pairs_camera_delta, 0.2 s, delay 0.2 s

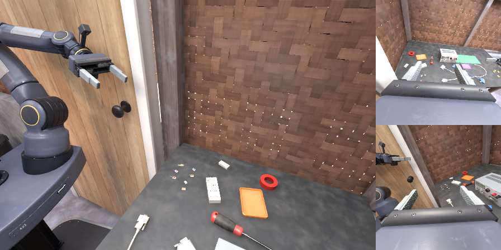R -284 176 276, 56 -34 75, 78 52 -35, 110. L -230 -132 567, 76 59 -28, -56 35 -75, 85. Camera 595, 0 -83 -55

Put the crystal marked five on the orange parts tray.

R: position x=+0 y=-1 z=+0 | L: position x=+43 y=+75 z=-3 rotation rx=-1.7 ry=-0.9 rz=+9.2 grip=-59
